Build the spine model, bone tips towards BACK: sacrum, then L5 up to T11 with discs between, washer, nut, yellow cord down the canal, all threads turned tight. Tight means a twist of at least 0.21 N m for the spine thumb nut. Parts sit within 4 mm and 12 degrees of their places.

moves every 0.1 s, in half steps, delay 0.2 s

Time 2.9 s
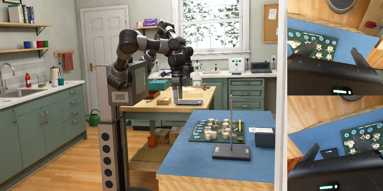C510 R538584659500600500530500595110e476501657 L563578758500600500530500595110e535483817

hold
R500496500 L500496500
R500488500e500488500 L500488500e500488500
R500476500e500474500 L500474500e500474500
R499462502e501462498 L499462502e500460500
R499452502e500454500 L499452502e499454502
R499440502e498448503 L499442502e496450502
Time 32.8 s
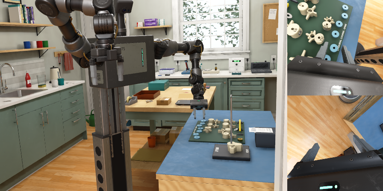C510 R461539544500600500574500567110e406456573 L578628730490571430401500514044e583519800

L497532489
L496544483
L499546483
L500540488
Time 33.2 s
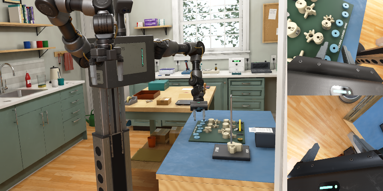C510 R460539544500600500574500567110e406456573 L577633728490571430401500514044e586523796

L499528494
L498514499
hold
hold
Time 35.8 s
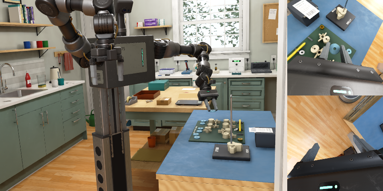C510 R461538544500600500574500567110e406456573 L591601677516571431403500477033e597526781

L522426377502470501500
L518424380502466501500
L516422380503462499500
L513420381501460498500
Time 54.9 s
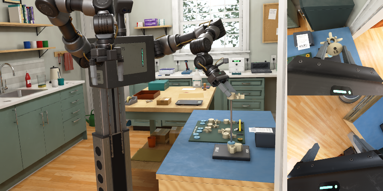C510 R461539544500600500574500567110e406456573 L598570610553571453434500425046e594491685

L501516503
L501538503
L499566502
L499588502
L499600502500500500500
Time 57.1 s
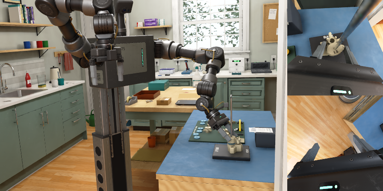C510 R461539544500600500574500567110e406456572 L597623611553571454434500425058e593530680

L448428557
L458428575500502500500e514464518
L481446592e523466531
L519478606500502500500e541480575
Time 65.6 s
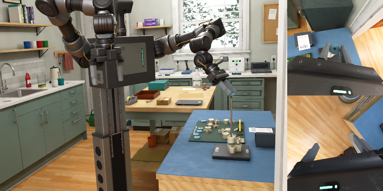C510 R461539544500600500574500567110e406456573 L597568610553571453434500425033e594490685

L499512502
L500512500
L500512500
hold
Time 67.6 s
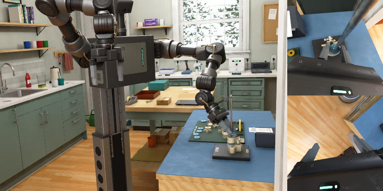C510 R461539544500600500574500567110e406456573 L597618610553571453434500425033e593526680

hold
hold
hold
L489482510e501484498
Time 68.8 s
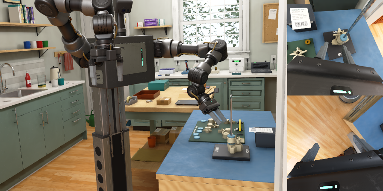C510 R460539544500600500574500567110e406456572 L592609636553571453433500425044e601521692

L523520611e538542674
L519516599e523538686
L515514589e506542692
L511512585e485552691
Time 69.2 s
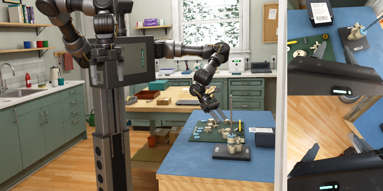C510 R461538544500600500574500567110e406456573 L597613658553571453434500425056e609527723

L510510582e467558678
L513510593e452550668
L515512608
L512514625
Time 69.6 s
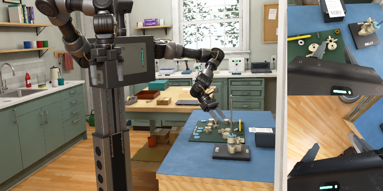C510 R461539544500600500574500567110e406456573 L599616675552572454434500425056e605537757

L508516632
L502518638499500497500
L496520639
L492520638
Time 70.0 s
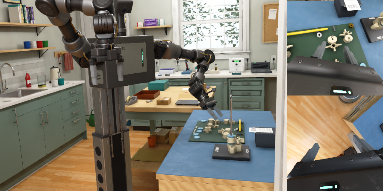C510 R461539544500600500574500567110e406456572 L601619700553571453434500425056e595535781

L492520638
L491520636
L490518633
L492516611
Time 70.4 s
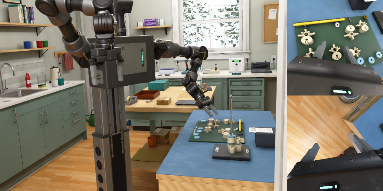C510 R461539544500600500574500567110e406456572 L599623727553571453434500425056e588527794

L495512584
L497508547
L499504521
hold
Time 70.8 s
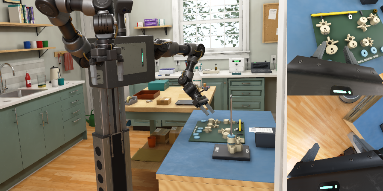C510 R461538544500600500574500567110e406456572 L599625744553571453434500425056e585523797

hold
hold
hold
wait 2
L501500498
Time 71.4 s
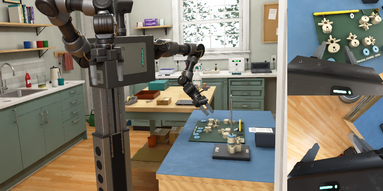C510 R461539544500600500574500567110e406456573 L598626745553571453434500425056e585523798

hold
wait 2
L503516495
L508532491
L512544489
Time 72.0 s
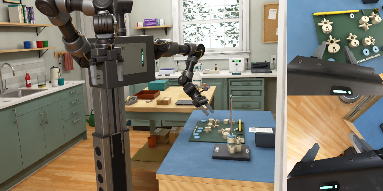C510 R461539544500600500574500567110e406456573 L599626745553571453434500425056e585523798

L512546491
L509540494
L502528497
L500514500
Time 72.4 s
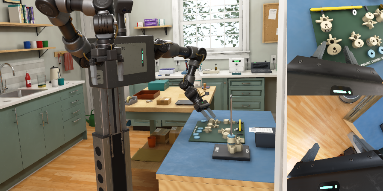C510 R461539544500600500574500567110e406456573 L601635743553571453434500425056e587532793

hold
hold
hold
L500500500500500500460
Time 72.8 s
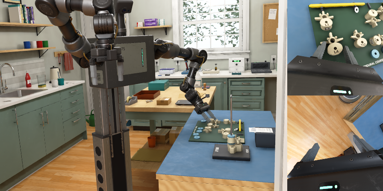C510 R461539544500600500574500567110e406456573 L601637743553571453434500425056e588533792

L500498500500500500460
L498498499500500500460
L498500499500500500460
L500496500500500500490
L501478498500500500490
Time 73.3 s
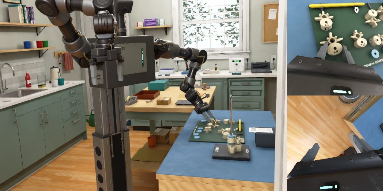C510 R461539544500600500574500567110e406456573 L601637743553571453434500425044e588533792

L501456491500500500490
L504436467
L507424436
L510424405
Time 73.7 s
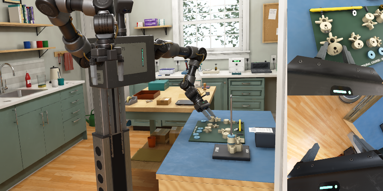C510 R461539544500600500574500567110e406456573 L601630741553571454434500425044e586527795

L511430387
L515436377
L515436377
L513436376
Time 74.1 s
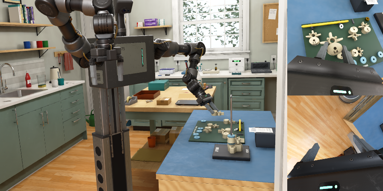C510 R460539544500600500574500567110e406456573 L603617723553571454434501425044e586523796

L511436380499500502500
L511442391
L511450406
L507456413
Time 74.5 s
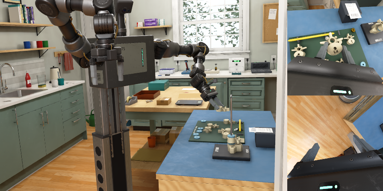C510 R461539544500600500574500567110e406456573 L605604697553571453434500425044e592525788

L505456416
L506454419
L504450413
L501444400e556438311
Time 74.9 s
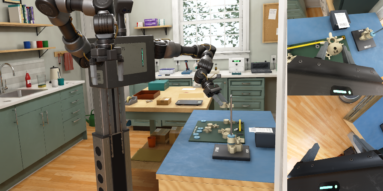C510 R461538544500600500574500567110e406456573 L606595680552570452433499425044e603526768

L498436390503498499500e538396298
L494428385e512362307
L490426388e485352328
L484424389e467368357
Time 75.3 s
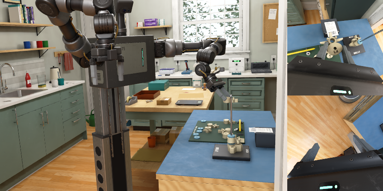C510 R461539544500600500574500567110e406456573 L606582659553570452433499425044e610510732

L482424392e455388380
L480424391e452414399
L480432391e455438413
L482450397e458466420
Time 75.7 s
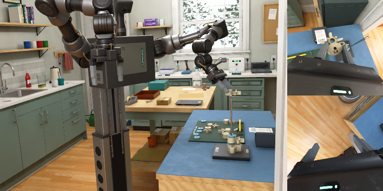C510 R460539544500600500574500567110e406456573 L603569640553571453434500425044e605491712

L483472402
L484488408
L486502421
L489512442
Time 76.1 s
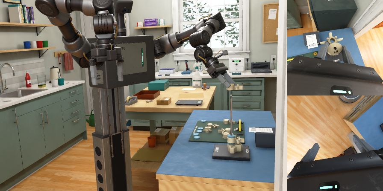C510 R461539544500600500574500567110e406456572 L599560618553571454434500425044e595482693

L494516468
L498508487
hold
hold
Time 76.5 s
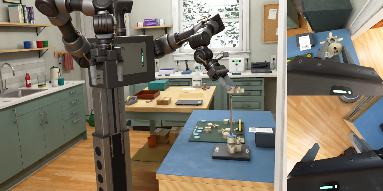C510 R461539544500600500574500567110e406456572 L597563610553571453434500425044e592485686

hold
hold
hold
L500502500
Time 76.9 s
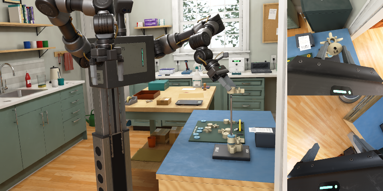C510 R461539544500600500574500567110e406456572 L597563610553571453434500425044e592485686

L499506502
L499510502
L500512500
L500512500
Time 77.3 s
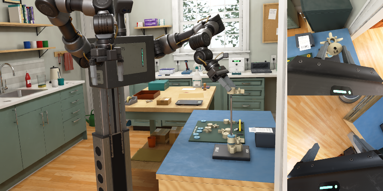C510 R461539544500600500574500567110e406456572 L597563610553571453434500425044e592485686

L500512500
L500512500
L500512500
L499512502
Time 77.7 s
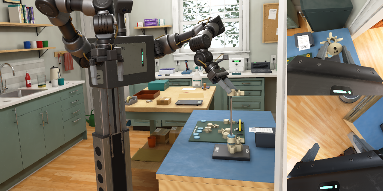C510 R461539544500600500574500567110e406456572 L597566610553571453434500425044e593487685

L499512502
L499512502
L500510500
L500510500
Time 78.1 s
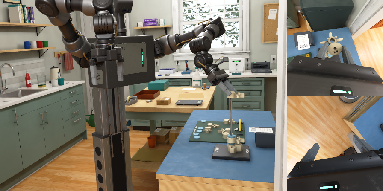C510 R461539544500600500574500567110e406456572 L597568610553571453434500425044e593489685

hold
hold
hold
hold
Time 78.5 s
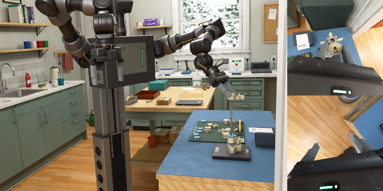C510 R461539544500600500574500567110e406456572 L597570610553571453434500425044e593490685

hold
L500518500
L500540500
L500570500e502544482
L500590500e503560480
L500602500e503570480
L499606502e502574485
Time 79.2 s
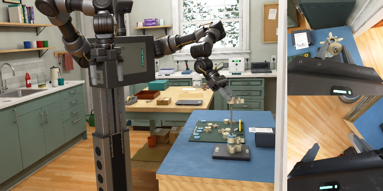C510 R461539544500600500574500567110e406456572 L597579610553571453434500425044e594498682

L500604500
L499602502
L499596502
L499582502
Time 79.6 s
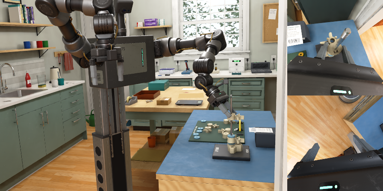C510 R461539544500600500574500567110e406456573 L597600610553571453434500425044e594513679

L500558500
L500534500500498500512
L500514500
L497504501
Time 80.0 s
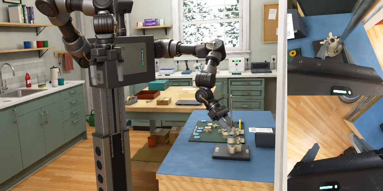C510 R461539544500600500574500567110e406456573 L598614610553571453434500425044e593522678

hold
L500500500
hold
hold
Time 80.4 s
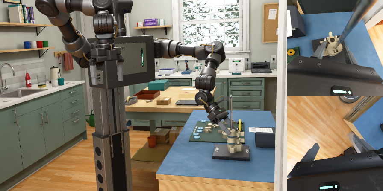C510 R461539544500600500574500567110e406456573 L597616610554571454435500424056e593523678

hold
hold
hold
L489484510
L475468525
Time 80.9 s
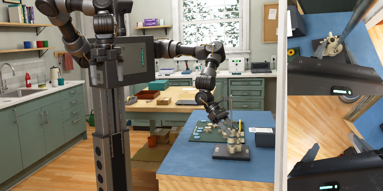C510 R461539544500600500574500567110e406456573 L597615610553571454435500424056e593523678

L457446546
L451440568500504500500
L458456594500514500500
L476484615500524500500
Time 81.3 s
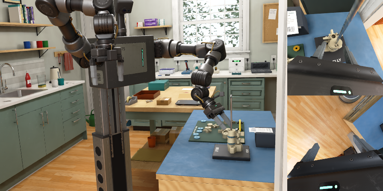C510 R461539544500600500574500567110e406456573 L591607618553571453434500425056e594518680

L492508615500528500500
L499518603500526500500
L500520594500524500489
L499516589500522500500
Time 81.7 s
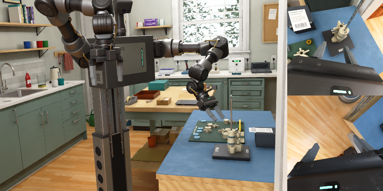C510 R461539544500600500574500567110e406457573 L587606638545571445423500437056e605519702

L498514586500522500500
L499512584498522499500
L502516600498524499500
L504520618498528499500
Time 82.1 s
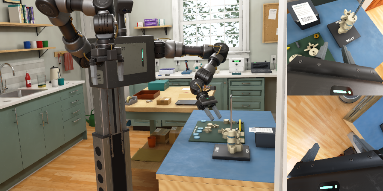C510 R461539544500600500574500567110e406456573 L587609653537572441415500447045e610526729

L506522631498532499500
L503524639498534499500e431480676
L502524638498534499500e427466652
L499526638498534499500
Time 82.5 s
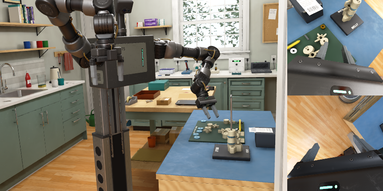C510 R461538544500600500574500567110e406456573 L588614679524571434406500466045e600531774

L498526635498534499500
L498526635499534502500
L498526635499534502500
L498528635502534501500
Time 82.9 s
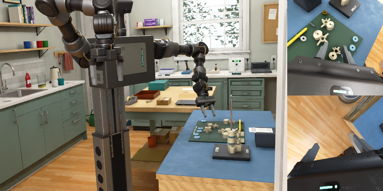C510 R460539544500600500574500567110e406457573 L588619705509571430401501488045e587522795

L498526635500534500500
L500526637500534500500
L498524633499534502500
L499524627502532501500
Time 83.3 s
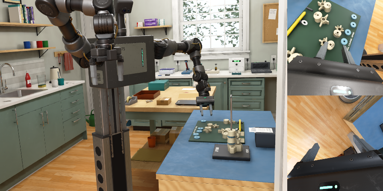C510 R461539544500600500574500567110e406457573 L589624732493571430401501511045e580515803

L498520605502526501500
L500516575500518500500
L498508541500512500500
L499504516
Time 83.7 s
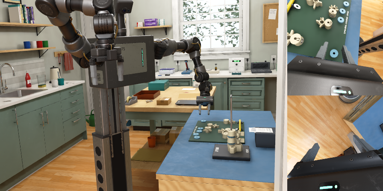C510 R461539544500600500574500567110e406457573 L589628753480571432404500528045e580515803

hold
hold
hold
L499516494e517512487
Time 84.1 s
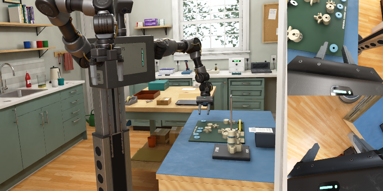C510 R461539544500600500574500567110e406457573 L589628755479571433405500531045e580515803

L496532488e529526476
L493544484e532538468
L495546485
L497538489
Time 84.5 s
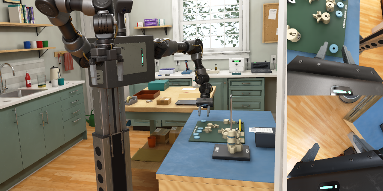C510 R461539544500600500574500567110e406456572 L588633753478571433405500531045e584519799

L498528496
L498514499
hold
hold
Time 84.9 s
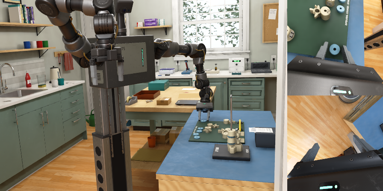C510 R461539544500600500574500567110e406456572 L588639752478571433405500531045e586524796

hold
L500500500500500500460
L500500500500500500460
L500500500499500502460
L500500500499500502461
L500500500500500500500
